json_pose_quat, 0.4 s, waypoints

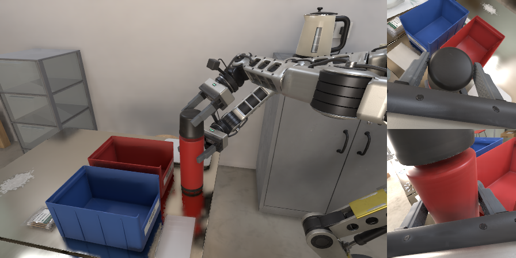R 628 -45 133, 53 83 -17, 84 -54 0, 72. L 628 -48 259, 68 42 -61, 53 -85 0, 71. Camera 504 530 523, 18 -87 -46, -98 -20 0
{"right": {"position": [0.628, -0.045, 0.133], "rotation": [0.308, -0.671, -0.369, -0.565], "gripper": 0.072}, "left": {"position": [0.628, -0.048, 0.259], "rotation": [0.121, -0.862, -0.245, -0.427], "gripper": 0.071}}

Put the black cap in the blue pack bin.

{"right": {"position": [0.629, -0.044, 0.133], "rotation": [0.309, -0.670, -0.368, -0.565], "gripper": 0.064}, "left": {"position": [0.627, -0.048, 0.292], "rotation": [0.122, -0.861, -0.246, -0.428], "gripper": 0.061}}
